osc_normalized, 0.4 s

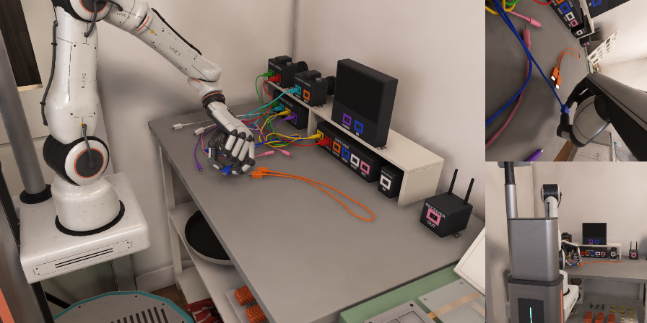R 427 -27 886, -43 -33 -84, 60 -80 0, 5, tips 25 49 154, 25 85 156, 9 64 89, -14 60 80, -31 59 72. Base. Camera 55 -946 1504, 36 78 -51, 91 -42 -1

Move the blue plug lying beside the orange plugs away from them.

[-0.068, 0.042, -0.138, -0.026, 0.017, -0.154, 1.00, 0.000, 0.000, 0.000, 0.000, 0.000, 0.000, 0.000, 0.000, 0.000, 0.000, 0.000, 0.000, 0.000, 0.000, 0.000, 0.000, 0.000, 0.000]
